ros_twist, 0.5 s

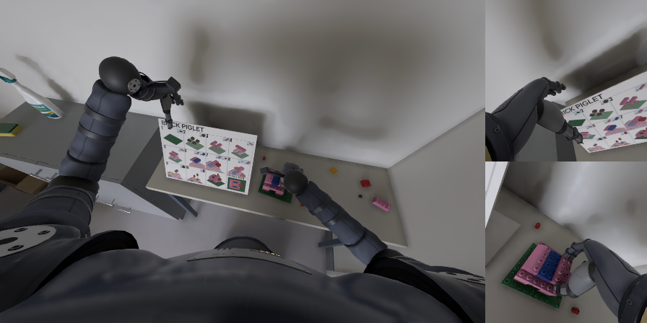R 442 -150 854, 0 0 -100, 97 -26 0, 58, tips 15 9 124, 23 82 125, 6 83 125, -10 43 56, -22 42 51. L 535 282 1110, 0 0 -100, -100 0 0, 96, tips 15 12 123, 21 -106 124, 4 -106 125, -13 -107 122, -28 -104 102. Base. Camera 118 6 1508, 52 5 -85, 9 -100 0

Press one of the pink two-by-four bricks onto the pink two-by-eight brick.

right_twist: {linear: {x: 0.001, y: 0.000, z: -0.012}, angular: {x: 0.00, y: 0.00, z: 0.00}}
right_gripper: {position: 0.043}
right_thumb: {thumb_x: 0.003, thumb_y: 0.039, thumb_z: -0.013}
right_index: {index_x: -0.002, index_y: -0.018, index_z: -0.004}
right_middle: {middle_x: 0.001, middle_y: -0.017, middle_z: -0.005}
right_ring: {ring_x: 0.000, ring_y: 0.000, ring_z: 0.002}
right_little: {little_x: 0.000, little_y: 0.000, little_z: 0.000}
left_twist: {linear: {x: 0.000, y: 0.000, z: 0.000}, angular: {x: 0.00, y: 0.00, z: 0.00}}
left_gripper: {position: 0.096}
left_thumb: {thumb_x: 0.000, thumb_y: 0.000, thumb_z: 0.000}
left_index: {index_x: 0.000, index_y: 0.000, index_z: 0.000}
left_middle: {middle_x: 0.000, middle_y: 0.000, middle_z: 0.000}
left_ring: {ring_x: 0.000, ring_y: 0.000, ring_z: 0.000}
left_little: {little_x: 0.000, little_y: 0.000, little_z: 0.000}
cmd_vel: {linear: {x: 0.000, y: 0.000}, angular: {z: 0.000}}
